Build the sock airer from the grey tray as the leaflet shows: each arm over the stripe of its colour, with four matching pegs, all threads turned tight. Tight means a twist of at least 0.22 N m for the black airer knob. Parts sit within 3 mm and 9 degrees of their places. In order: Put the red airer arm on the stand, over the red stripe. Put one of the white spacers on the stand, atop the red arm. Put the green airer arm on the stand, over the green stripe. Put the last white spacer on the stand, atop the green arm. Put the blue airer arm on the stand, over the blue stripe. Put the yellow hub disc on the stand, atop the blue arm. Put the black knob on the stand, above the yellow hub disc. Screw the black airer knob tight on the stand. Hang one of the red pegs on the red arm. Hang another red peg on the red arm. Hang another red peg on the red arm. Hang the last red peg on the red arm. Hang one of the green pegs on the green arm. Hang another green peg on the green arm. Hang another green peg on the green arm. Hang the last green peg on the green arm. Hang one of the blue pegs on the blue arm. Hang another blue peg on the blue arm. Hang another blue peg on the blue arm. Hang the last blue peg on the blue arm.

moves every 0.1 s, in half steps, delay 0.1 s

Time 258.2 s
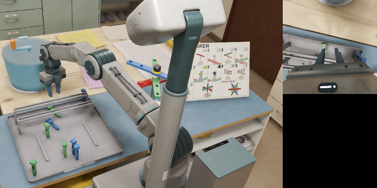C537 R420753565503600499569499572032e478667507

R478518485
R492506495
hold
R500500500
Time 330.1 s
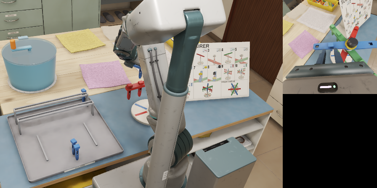C537 R515703571528573562591500459027e514603469

R434532421477460508500
R423542407471452510500
R416548397467446507500
R412552391464442504500
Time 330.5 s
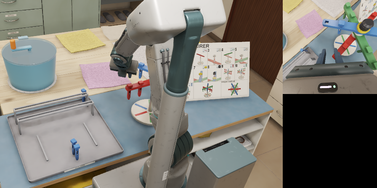C537 R500711553505585552600500490027e522600464

R413552389464442500500
R415550388463442495500
R416550390464442492500
R419552391467444490500
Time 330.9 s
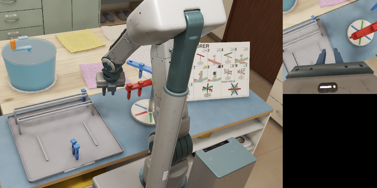C537 R483721531491595529595500530027e525600466

R422552391471448488500e477520541
R423552393472452487500
R426550398476456485500
R431548406481464486500
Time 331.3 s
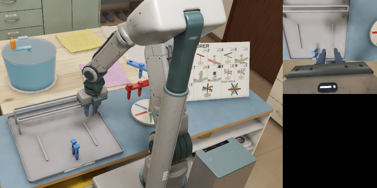C537 R467732509494600508579500561027e518605474

R442544419486474490500
R457534437492486495500
R470526458496492498500
R483514478
